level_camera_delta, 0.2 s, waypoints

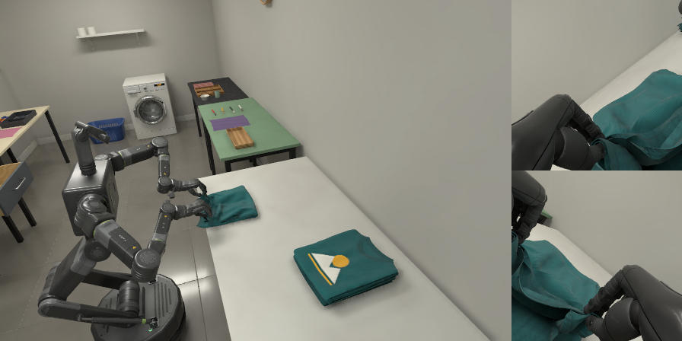R -311 936 1227, 47 83 29, 71 -56 43, 0, tips 14 34 123, 24 45 124, 5 47 126, -13 47 122, -28 49 109. L -355 935 1397, 53 83 17, -79 55 -25, 0, tips 14 -37 124, 17 -51 125, 4 -48 125, -13 -47 122, -28 -49 110. Base. Camera 1817, -4 50 87, 100 7 0

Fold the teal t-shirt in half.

R500501500t503518494i496492496m500494496r500500500l501500500 L500500501500500499500t503482493i502514494m501506497r500500500l500499500 B500500500
